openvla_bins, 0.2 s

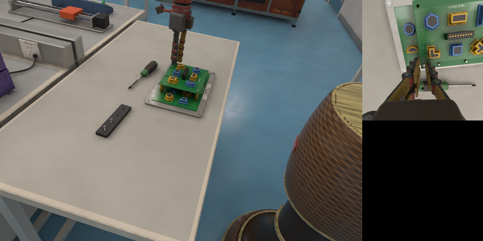R -21 -246 984, -12 75 65, -33 59 -74, 13. Camera 531, 11 -75 -65

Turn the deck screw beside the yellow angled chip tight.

112 126 130 127 128 127 24
